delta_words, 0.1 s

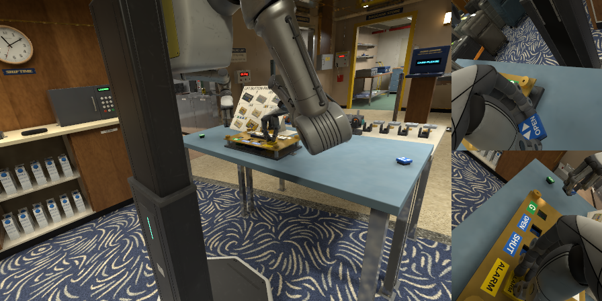R 173 275 902, 1 100 0, -67 1 75, 6, tips 17 39 134, 25 61 135, 7 61 135, -11 43 72. L -18 249 1178, 0 100 1, -9 -1 100, 27, tips 15 -30 134, 26 -73 136, 7 -73 136, -11 -47 60. Base. Camera 1196, -3 33 94, 100 9 0

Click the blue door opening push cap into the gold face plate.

R right 1 down 9 tipaway 0 open 2t500499501i501503501m500503500r500500500 L right 31 up 10 near 50 tipnear 1 ccw 10 close 15t500479494i499511497m499510496r500501500 B500500500
